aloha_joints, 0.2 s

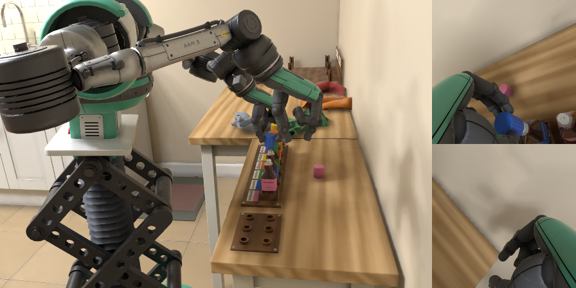R joints 105 100 -93 136 70 -65 40, 404 -330 253, 0 1 -100, 100 0 0, 11, tips 15 29 124, 15 65 126, 6 44 74, -10 40 66, -21 39 60. L joints 65 21 -78 117 27 -101 83, 413 -41 146, 0 0 -100, -100 0 0, 23, tips 14 -27 124, 23 -65 125, 6 -65 125, -10 -42 60, -22 -40 54. Torso joints 264. Camera 199 -1050 524, 7 93 -35, 99 -10 -7
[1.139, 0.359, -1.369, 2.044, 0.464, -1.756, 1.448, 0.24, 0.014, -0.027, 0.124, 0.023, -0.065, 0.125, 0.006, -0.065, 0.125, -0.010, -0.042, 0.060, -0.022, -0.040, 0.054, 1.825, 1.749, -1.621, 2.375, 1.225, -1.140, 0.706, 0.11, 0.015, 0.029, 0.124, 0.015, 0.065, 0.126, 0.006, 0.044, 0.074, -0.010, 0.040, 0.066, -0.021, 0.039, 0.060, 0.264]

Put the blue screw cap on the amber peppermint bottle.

[1.128, 0.358, -1.380, 2.030, 0.449, -1.738, 1.449, 0.09, 0.015, -0.031, 0.123, 0.024, -0.064, 0.125, 0.006, -0.062, 0.124, -0.010, -0.042, 0.060, -0.021, -0.040, 0.054, 1.825, 1.748, -1.621, 2.375, 1.225, -1.140, 0.706, 0.11, 0.015, 0.029, 0.124, 0.015, 0.065, 0.125, 0.006, 0.044, 0.074, -0.010, 0.040, 0.066, -0.021, 0.039, 0.060, 0.264]
